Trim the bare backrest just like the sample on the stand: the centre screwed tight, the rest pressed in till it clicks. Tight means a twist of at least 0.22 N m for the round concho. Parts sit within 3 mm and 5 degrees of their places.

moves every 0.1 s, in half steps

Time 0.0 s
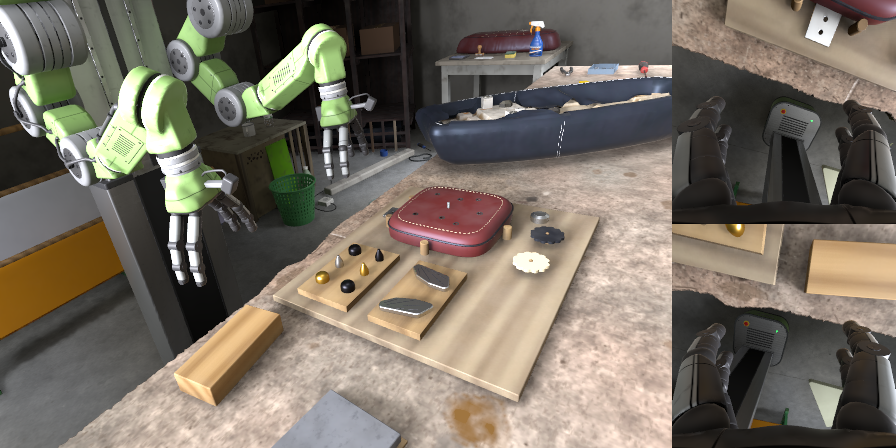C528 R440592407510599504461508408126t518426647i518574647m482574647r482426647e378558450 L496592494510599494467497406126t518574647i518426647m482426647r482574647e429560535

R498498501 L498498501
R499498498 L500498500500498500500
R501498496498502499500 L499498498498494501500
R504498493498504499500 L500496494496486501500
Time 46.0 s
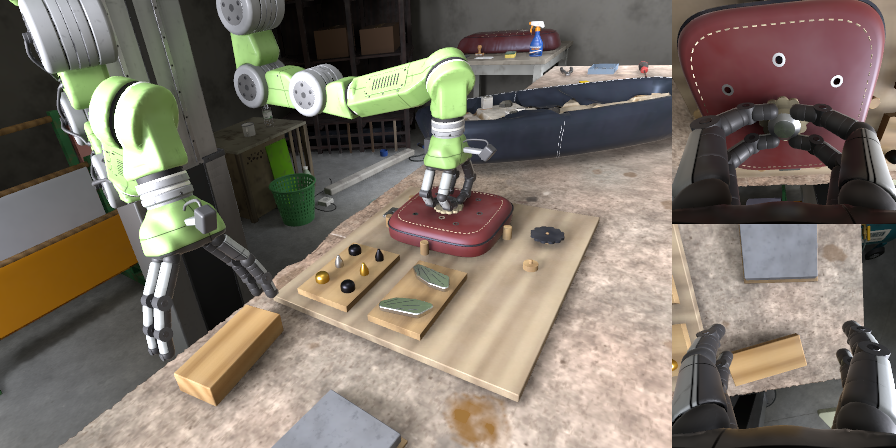C528 R452587358519595473432493427126t518426647i518574647m482574647r482426647e400563431 L544605451500600500426500433011t519513629i518486630m482488630r482513630e483550498

L498498501500582500500
L498498501500542500500
hold
hold
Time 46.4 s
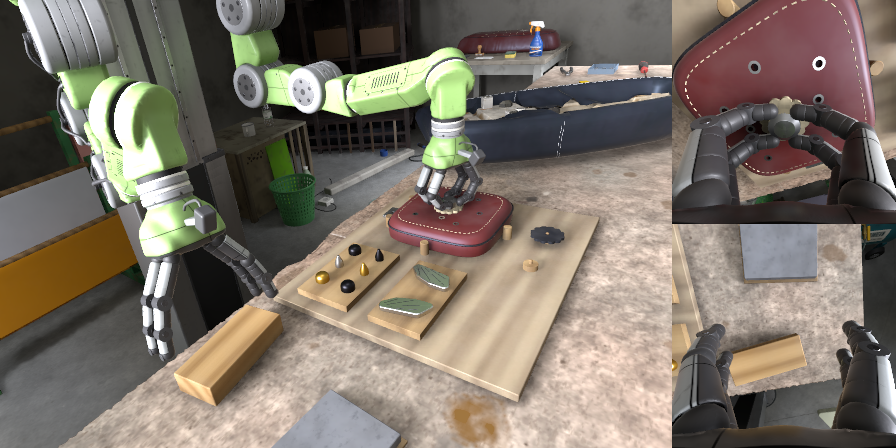C528 R452587358519595473432493427126t518426647i518574647m482574647r482426647e400563431 L544605451500600500410500457011t519513629i518486630m482488630r482513630e482548498

Lt500497499i500509495m500506497r500493496
Lt500499500i500503499m500502499r500497499
Lt500501500i500499500m500499500r500501500
Lt500501500
Lt500502500i500498500m500499500r500502500
Lt500503500i500498500m500498500r500503500
Li500497500m500497500r500503500
Lt500503500i500497500r500503500
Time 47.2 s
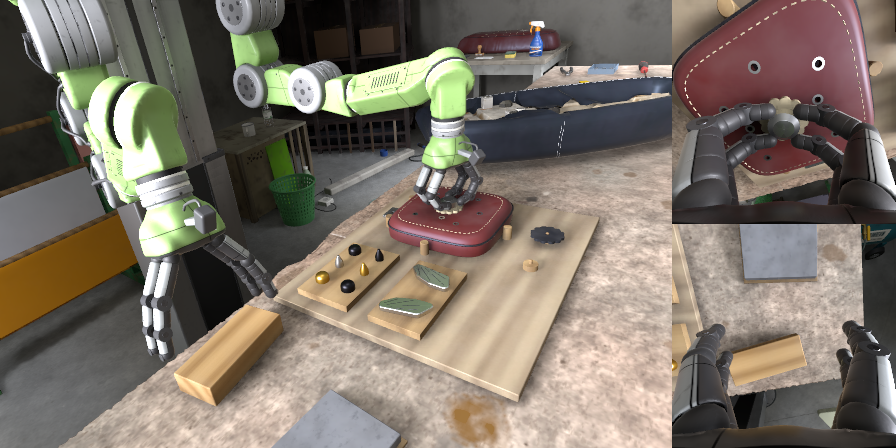C528 R452587358519595473432493427126t518426647i518574647m482574647r482426647e400563431 L544605451500600500410500456017t519517630i518483630m482484630r482516630e483548498

Lt500501500m500498500r500501500
Li500500499m500499499
L499498502500492500500i500501500m500500499
L499498502500456500500
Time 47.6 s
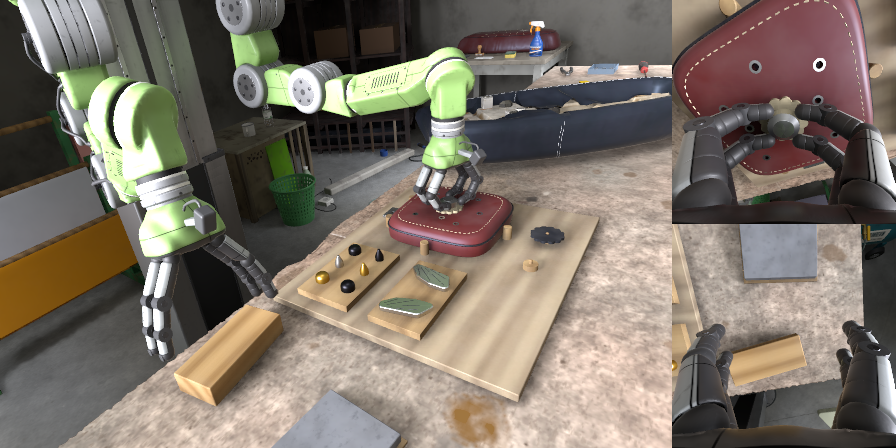C528 R452587358519595473432493427126t518426647i518574647m482574647r482426647e400563431 L544605451500600500413500451020t519518630i518482630m482483629r482518630e483548498

L499498502500416500500m500499500
L499500502500396500500i500499500r500501500
L499498502500392500500t500501501m500499501
L498498501500392500500
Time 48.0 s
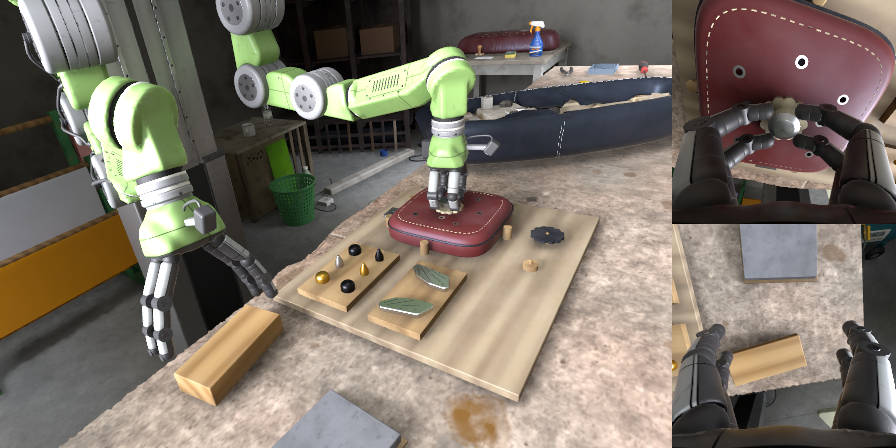C528 R452587358519595473432493427126t518426647i518574647m482574647r482426647e400563431 L544605451500600500470500404020t519518630i518482630m482482630r482518630e483552498

L498500501499392498500
L498500501499392498500
L499498502500392500500
L499498502500394500500
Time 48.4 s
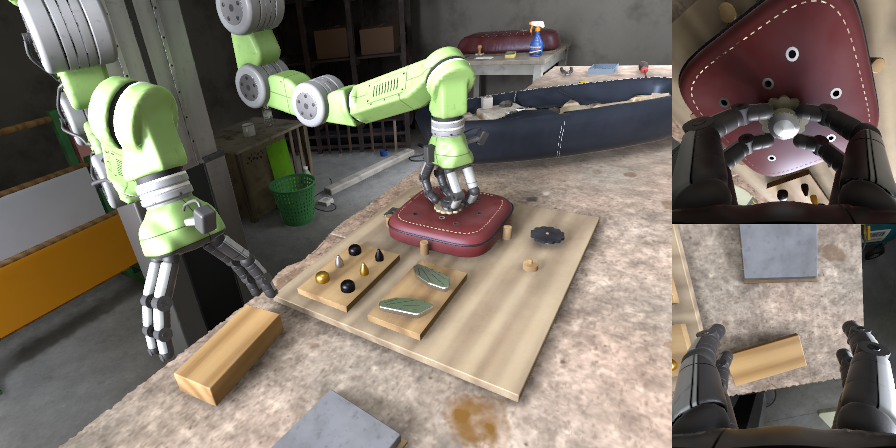C528 R452587358519595473432493427126t518426647i518574647m482574647r482426647e400563431 L544605451500600500539500408021t519518630i518481630m482482630r482518630e483556497

L499500502500392500500
L498500501500392500500
L498498501500392500500
L499498502500394500500
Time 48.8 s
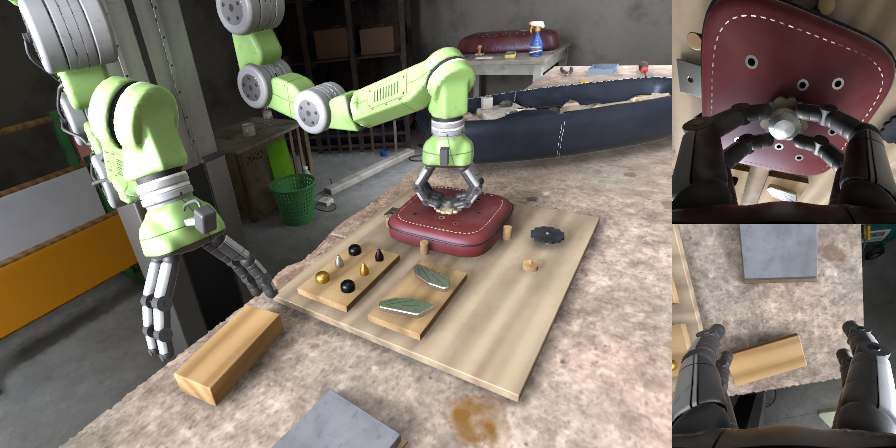C528 R452587358519595473432493427126t518426647i518574647m482574647r482426647e400563431 L544605451500600500594500465021t519518630i518481630m482482630r482519630e484559497

L499498502500394500500
L499500502500392500500
L498500501500392500500
L500498500499392498500
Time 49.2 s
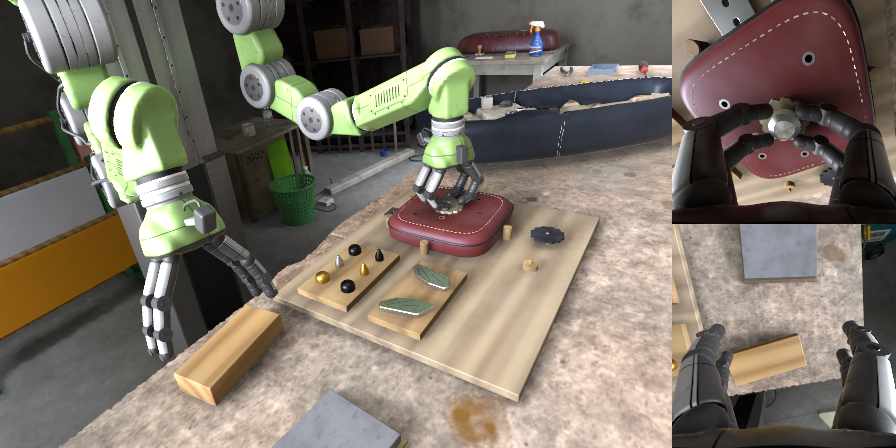C528 R452587358519595473432493427126t518426647i518574647m482574647r482426647e400563431 L544605451500600500586500551021t519518630i518481630m482482630r482519630e485563496

L498498501500392500500
L499498502498394501500
L499500502498394501500
L499500502500392500500
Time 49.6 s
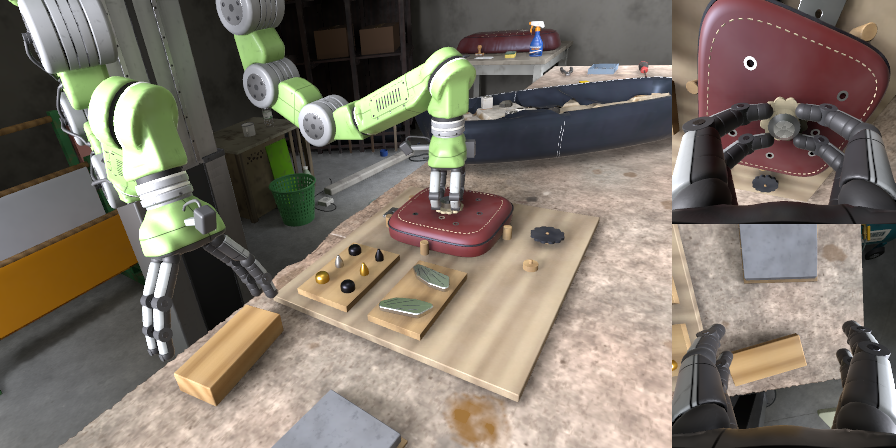C528 R452587358519595473432493427126t518426647i518574647m482574647r482426647e400563431 L544605451500600500533500594021t519518630i518481630m482482630r482519630e485567496

L499498502500392500500
L498498501500392500500
L498498501500392500500
L498498501500394500500
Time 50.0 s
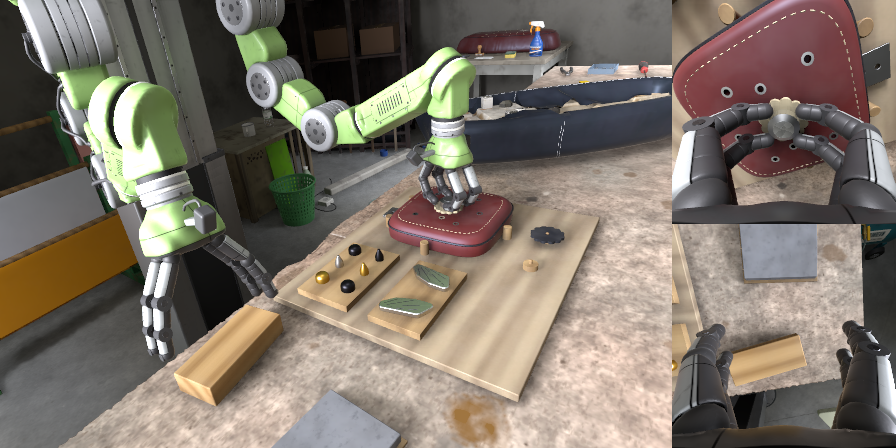C528 R452587358519595473432493427126t518426647i518574647m482574647r482426647e400563431 L544605451500600500446500584021t519518630i518481630m482482630r482519630e486569495

L499498502500394500500
L499500502500392500500
L501498502499400498500
L499498502499438498500
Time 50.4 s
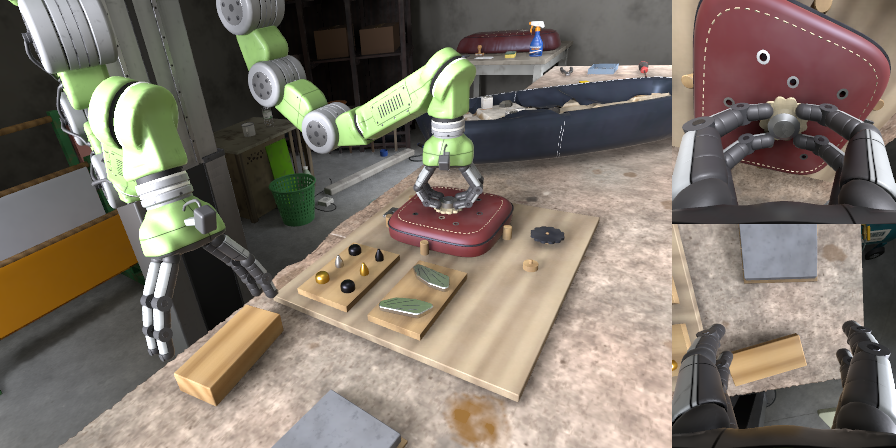C528 R452587358519595473432493427126t518426647i518574647m482574647r482426647e400563431 L544605451500600500405500532021t519518630i518481630m482482630r482519630e487571495

hold
L498498501500496500500
L498498501t499497500i500502500m500503500r500498500
Lt499495500i500505500m500505500r500495500
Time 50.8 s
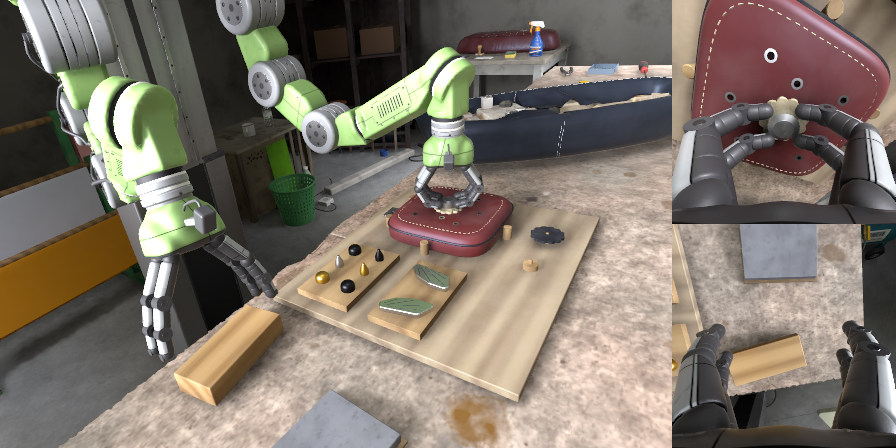C528 R452587358519595473432493427126t518426647i518574647m482574647r482426647e400563431 L544605451500600500402500521019t518517630i518482630m482483630r482518630e487571495

hold
Lt500496500i500505500m500499500r500495500
Lt500501500i500501500m500501500r500499500
Lt500499498i500504497m500506497r500496497
Lt500496497i500508495m500511495r500492495
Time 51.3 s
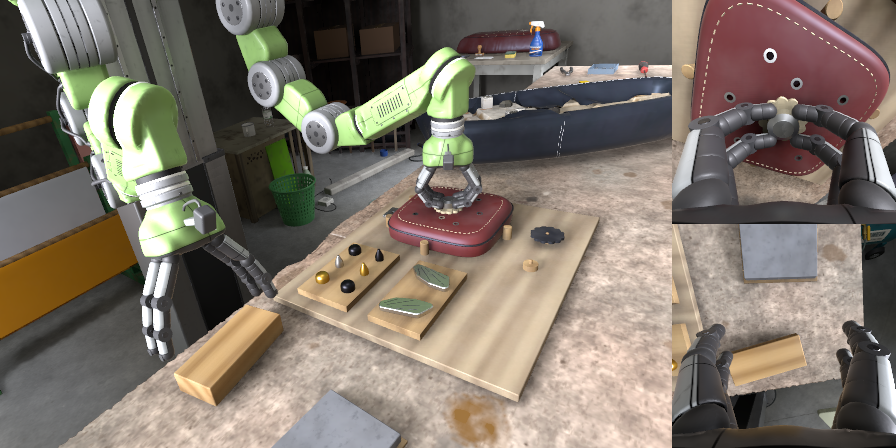C528 R452587358519595473432493427126t518426647i518574647m482574647r482426647e400563431 L544605451500600500402500522013t518515630i518485630m482485630r482515630e487571495

Lm500509496r500493496
L499498502498508501500t500497498r500492496
L499498502500546500500i500507497m500507497
L499498502500584500500
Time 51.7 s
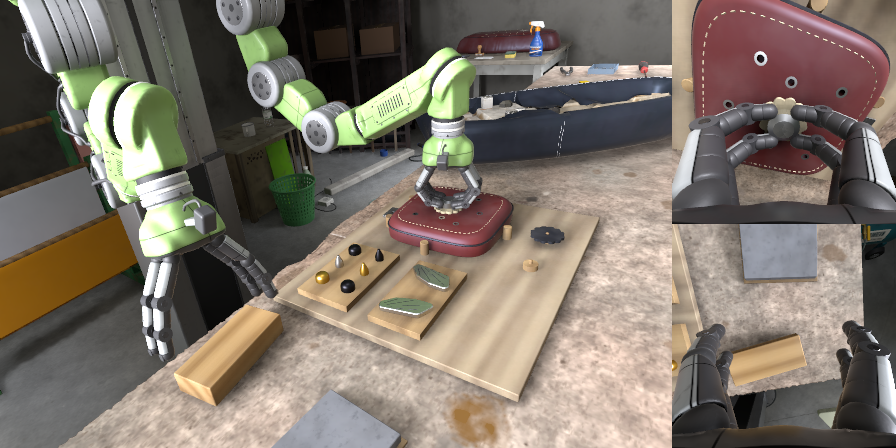C528 R452587358519595473432493427126t518426647i518574647m482574647r482426647e400563431 L544605451500600500406500535012t518514629i518486630m482486630r482515630e487570495

L499498502500604500500i500508496m500508496r500491495
L499498502500608500500t500496498i500509495m500509495r500490495
L499498502500606500500i500510495m500510495r500489494
L499498502500606500500r500488494
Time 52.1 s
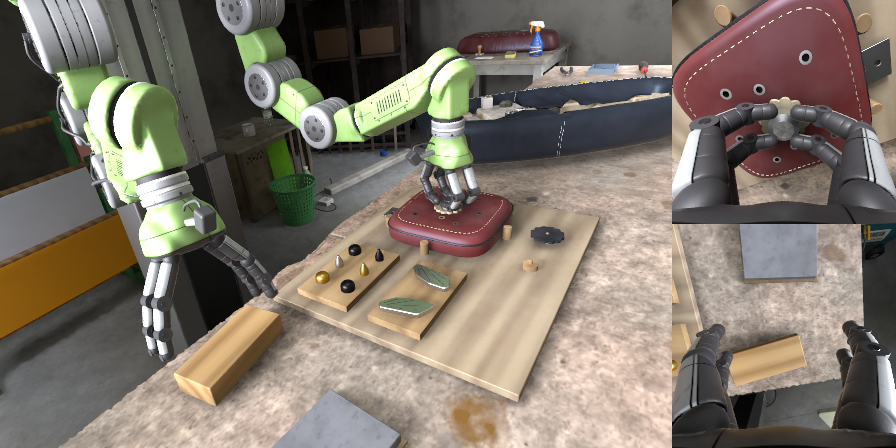C528 R452587358519595473432493427126t518426647i518574647m482574647r482426647e400563431 L544605451500600500467500594012t518513630i518486630m482486630r482515630e486568495

L499498502500608500500
L499498502500608500500
L499498502500606500500
L498498501500608500500
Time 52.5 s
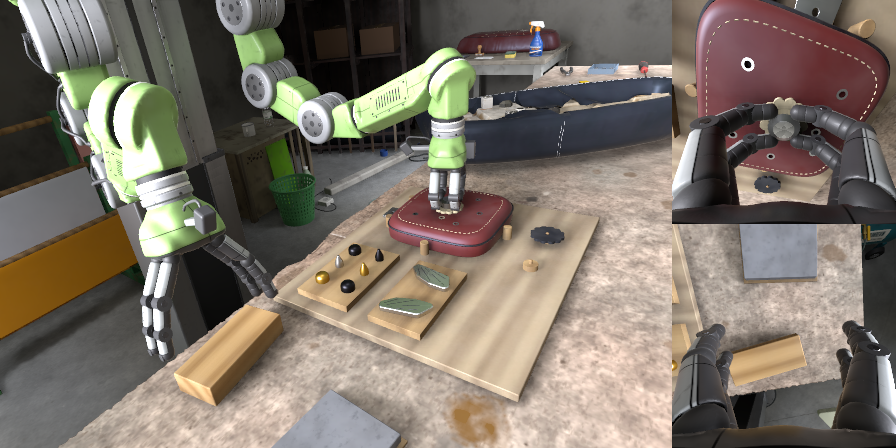C528 R452587358519595473432493427126t518426647i518574647m482574647r482426647e400563431 L544605451500600500545500590011t518513630i518486630m482486630r482515630e485565496

L498498501500608500500
L498498501500608500500
L498498501500606500500
L498498501500606500500i500510494
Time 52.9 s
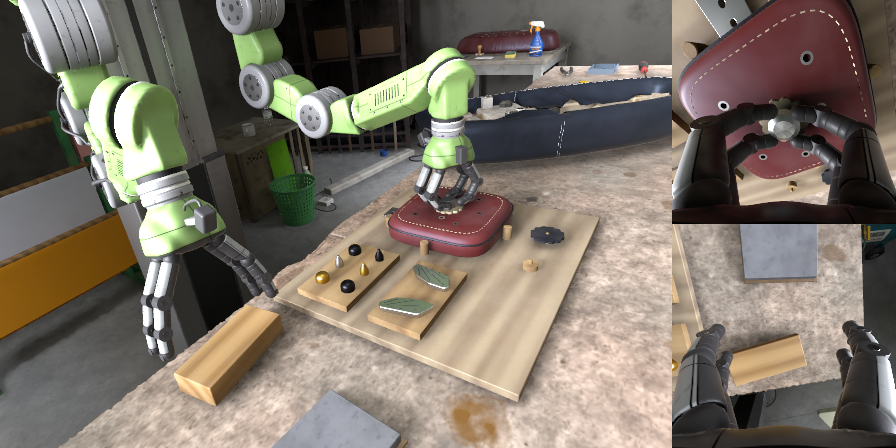C528 R452587358519595473432493427126t518426647i518574647m482574647r482426647e400563431 L544605451500600500595500530011t518513630i518486630m482486630r482515630e484562496

L498498501500608500500
L498498501500606500500
L498498501500606500500
L498498501500608500500
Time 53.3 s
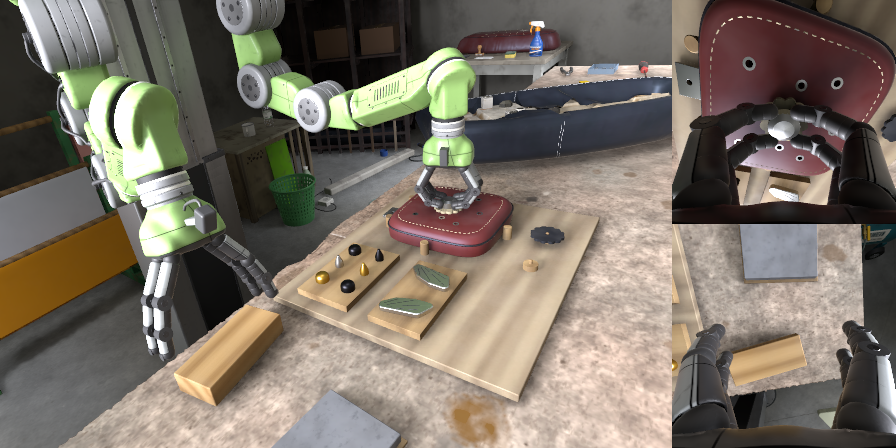C528 R452587358519595473432493427126t518426647i518574647m482574647r482426647e400563431 L544605451500600500588500453011t518513630i518486630m482486630r482515630e484559497

L498498501500608500500
L498498501502606499500
L498498501502608499500
L496498501500608500500
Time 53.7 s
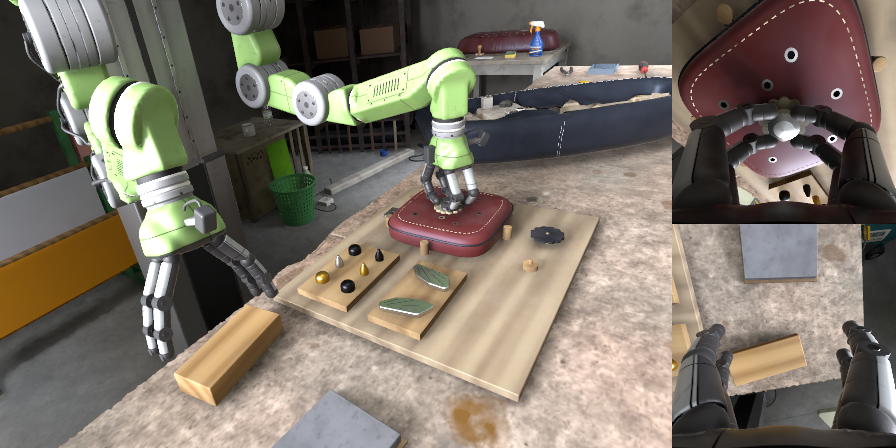C528 R452587358519595473432493427126t518426647i518574647m482574647r482426647e400563431 L544605451500600500528500404011t518513630i518486630m482486630r482515630e483555497

L496498501500606500500
L496498501500606500500
L496498501500608500500
L496498501500608500500
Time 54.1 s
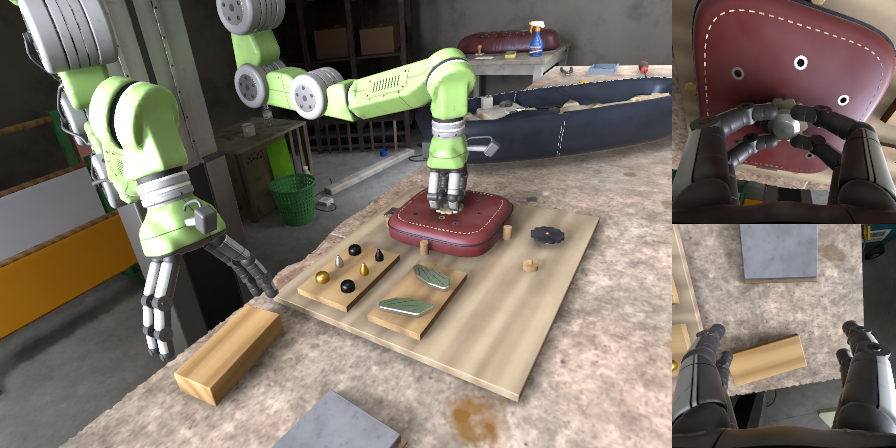C528 R452587358519595473432493427126t518426647i518574647m482574647r482426647e400563431 L544605451500600500451500413011t518513630i518486630m482486630r482515630e483551498

L497498503500606500500
L497498503500600500500
L497498503500564500500
hold
